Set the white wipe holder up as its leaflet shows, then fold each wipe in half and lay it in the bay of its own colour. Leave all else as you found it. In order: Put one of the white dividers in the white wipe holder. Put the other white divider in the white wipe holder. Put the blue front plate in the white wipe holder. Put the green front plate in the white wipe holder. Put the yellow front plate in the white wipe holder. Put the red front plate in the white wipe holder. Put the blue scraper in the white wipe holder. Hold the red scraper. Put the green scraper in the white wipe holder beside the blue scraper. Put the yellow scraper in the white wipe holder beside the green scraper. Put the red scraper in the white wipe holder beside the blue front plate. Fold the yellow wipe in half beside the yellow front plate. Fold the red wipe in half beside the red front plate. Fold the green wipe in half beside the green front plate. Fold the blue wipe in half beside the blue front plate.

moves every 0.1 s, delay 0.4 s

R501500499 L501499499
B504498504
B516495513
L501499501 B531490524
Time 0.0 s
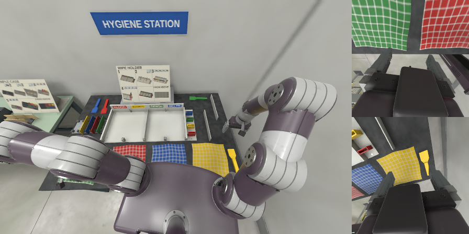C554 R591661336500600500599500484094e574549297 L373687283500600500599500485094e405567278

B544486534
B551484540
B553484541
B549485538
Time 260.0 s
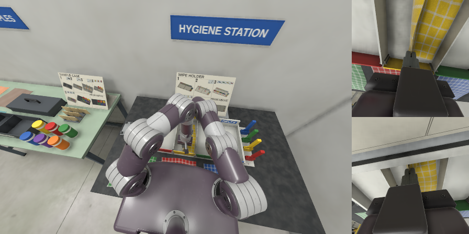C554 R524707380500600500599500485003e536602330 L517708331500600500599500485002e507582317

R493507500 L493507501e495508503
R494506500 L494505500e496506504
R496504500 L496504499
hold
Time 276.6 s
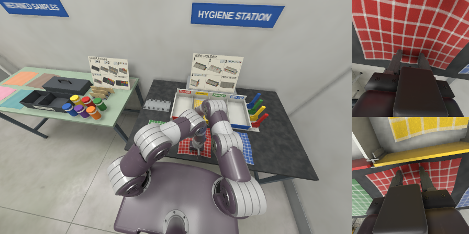C554 R544717375500600500599500487046e547604333 L538717326500600500599500487046e517595309

R500502499500500500495 L499502500500500500496
hold
R500502499499500499496 L499501499501500500495
hold
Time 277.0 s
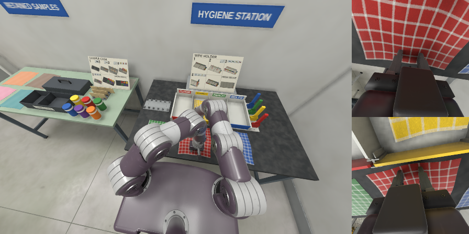C554 R544717375500600500599500487042e547604333 L538717326500600499599500487042e517595310

R500502499500500500495 L499502499500500500495
hold
R500502498500500500495 L500502499500500500495
hold
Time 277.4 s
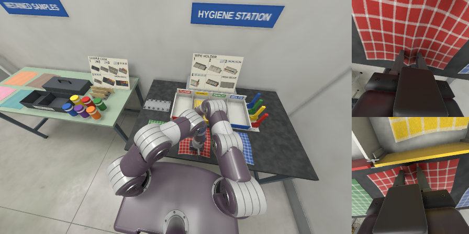C554 R544717375500600500599500487034e547604333 L538717326500600500599500487034e517595309

R500502498499500499496 L499501499500500500495
hold
R500502498500500500495 L499502499500500500496
hold
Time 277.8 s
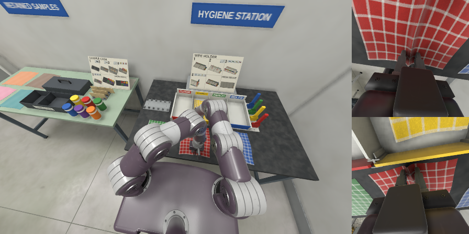C554 R544717375500600500599500487025e547604333 L538717325500600500599500487025e517595309

R501502498500500500495 L500502499501500500495
hold
R500502498499500500496 L499502499500500500496
hold
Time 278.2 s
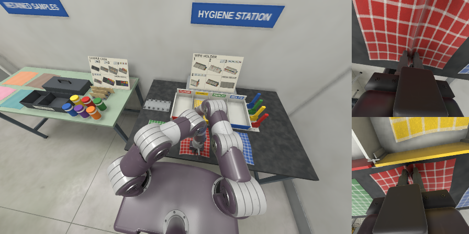C554 R544717375500600500599500487017e547604333 L538717325500600499599499487017e517595309

R500502499499500500497 L499501499500500500497
hold
L499502499
R500502498500501499500
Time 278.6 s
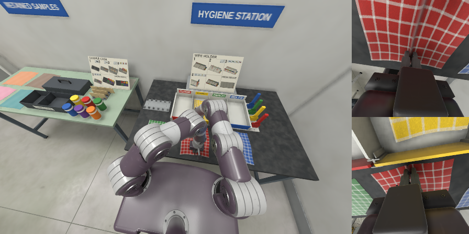C554 R544717375500600500599500487008e547604333 L538717325501600500599499488009e518595309

hold
R500502499500500500500
hold
hold
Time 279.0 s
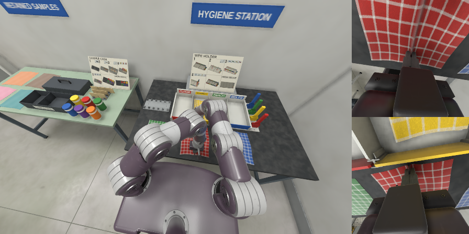C554 R544717375500600500599500487003e547604333 L538717326501600500599499488003e517595309

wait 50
R500501499 L498500500500501501500
R500499499500501500500 L497498500
R499496499500502500500 L496496500500502500500
R498492499500503500500 L495493500500503500500
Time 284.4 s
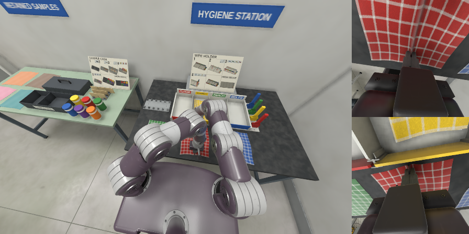C554 R544717375500600500599500487003e547604333 L538717326501600500599499488003e517595309

R497489499500503500500 L494491500500503500500
R496488499 L493490500501503500500
R494487500500502499500 L492489501
R492485500499502499500 L491486501500502501500
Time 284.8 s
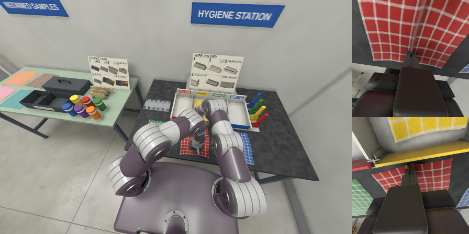C555 R544716374500600500599500485003e547603332 L536716325500600500599500485003e517594309

R492483500499502500500 L490485501
R491482501 L489484501500502500500
R490481501 L489482501
R489478501 L489480501
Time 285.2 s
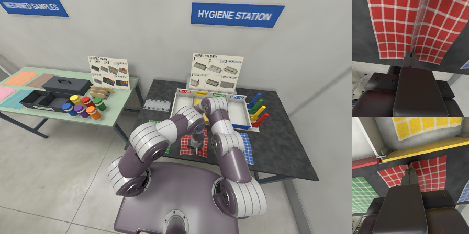C554 R542711375500600500598500482003e546599332 L534712326500600500598500482003e515590309

R488476501 L489477501
R488475502500499500500 L489474501500499501500
R487474502 L489473502500498501500
R487473501500498500500 L489472502
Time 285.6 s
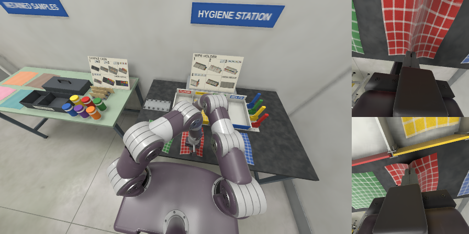C554 R538703375500600500598500481003e544594331 L529705327500600500598500480003e511583309

R488471501 L490471501500498500500
R489470501500499500500 L491469501
R489469501500499500500 L491467501499498501500
R490470501500498500500 L492468501
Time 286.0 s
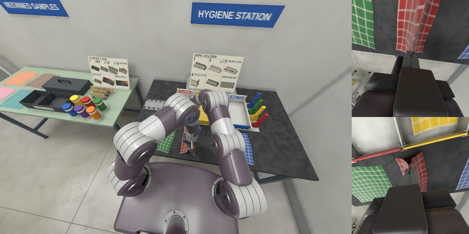C554 R533693376500600500598500482003e541587328 L525694328500600500598500481003e506574308

R492476501 L493474500500499500500
R494484500 L495482500500499500500
R497491500 L498491500
hold
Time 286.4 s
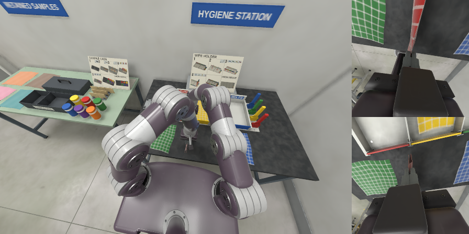C554 R529682377500600500599500483003e539579325 L522683328500600500599500483003e500563305

hold
hold
hold
hold
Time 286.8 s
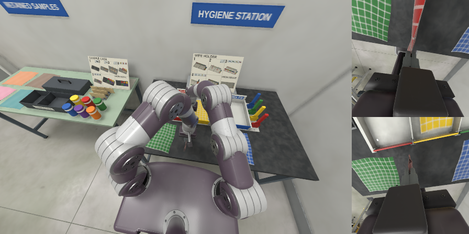C554 R527674378500600500599500485003e538575323 L520675329500600500599500485003e495557302

hold
L500499499
R501500499
hold
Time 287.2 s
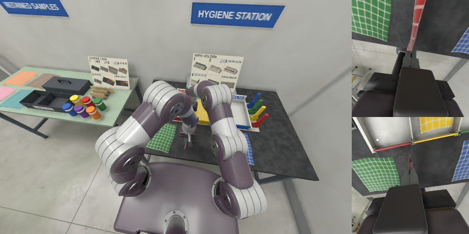C554 R527675378500600500599500485003e538575323 L520675329500600500599500485003e495557302

hold
hold
hold
hold
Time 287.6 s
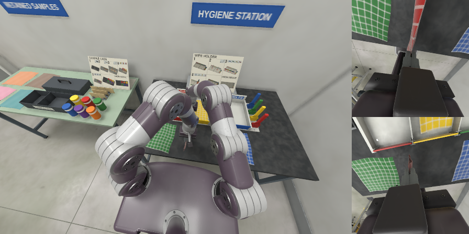C554 R527675378500600500599500485003e538575323 L520675329500600500599500485003e496557302

R501498499 L501499499
R503498498 L503498499
R505497497 L505498498
R507496497 L507498497
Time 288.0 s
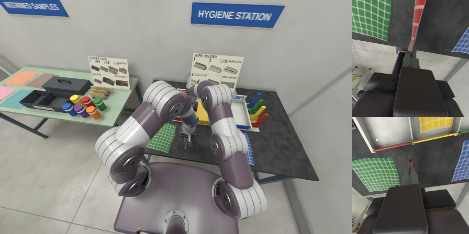C554 R527675378500600500599500485003e539575323 L520675329500600500599500485003e495557302

R509495498 L510497497
R511496497 L511496497
R510496497 L510497497
R509496498 L508497498
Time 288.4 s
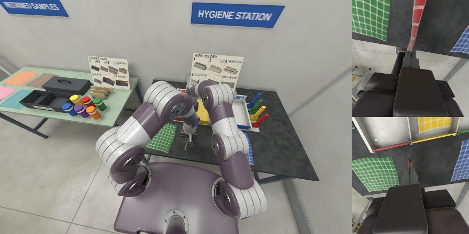C554 R529674377500600500599500485003e539575323 L521675328500600500599500485003e496557302

R506497498 L506498498
R504498498 L504498498
hold
hold
